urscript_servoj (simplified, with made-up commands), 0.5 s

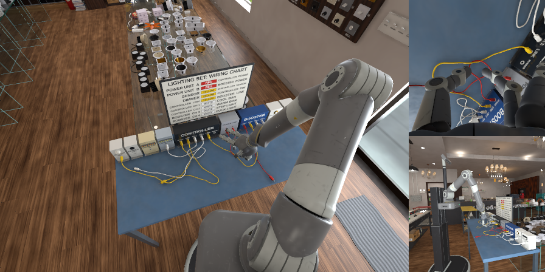R joints 26 52 23 120 17 -3 -76, 567 24 84, 27 24 -93, 63 69 36, 22, tips 0 -24 176, 30 125 157, 0 21 177, -30 125 157. Torso joints 931. Base. Head 5 54. Camera 13 163 970, 58 5 -81, 9 -100 0
servoj([0.4588, 0.9145, 0.3965, 2.0899, 0.3000, -0.0525, -1.3352])
rq_move(218)
set_thumb([0.000, -0.024, 0.176])
set_index([0.030, 0.125, 0.157])
set_middle([0.000, 0.021, 0.177])
set_ring([-0.030, 0.125, 0.157])
set_torso([0.931])
set_base([0.000, 0.000, 0.0000])
set_head([0.0889, 0.9433])

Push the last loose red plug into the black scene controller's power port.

servoj([0.1488, 0.7977, 0.0209, 2.1732, 0.7323, -0.0240, -0.9507])
rq_move(217)
set_index([0.030, 0.126, 0.156])
set_base([0.000, 0.000, -0.0002])
